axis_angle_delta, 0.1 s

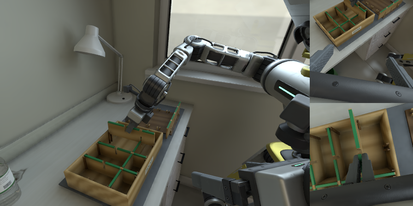R 561 -72 114, 42 -12 -90, -29 -96 0, 5. L 329 228 267, 38 -66 -65, -91 -39 -14, 110. Camera 449 420 492, 4 -88 -47, -100 -7 4

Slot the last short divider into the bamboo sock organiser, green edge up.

right position: -0.1 0.0 -2.5; rotation: -0.41 -0.91 0.00 0.5; gripper: 0.0
left position: 0.0 0.0 0.0
